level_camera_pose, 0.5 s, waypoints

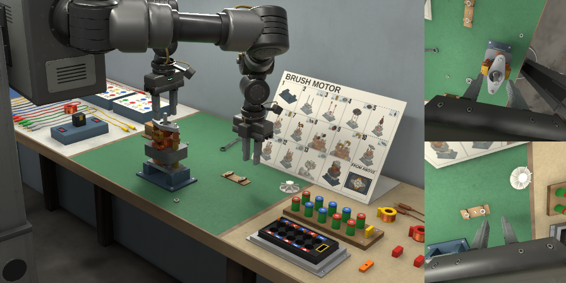R 120 705 1513, 0 100 0, 72 0 -69, 27. L -127 591 1567, 1 100 0, -68 0 -73, 51. Base. Camera 1678, 0 40 92, 100 -1 0
R530676628500600500572500431027 L468648642501600500432500427051 B500500500

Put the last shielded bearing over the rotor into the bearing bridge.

L466641657500600500435500424045
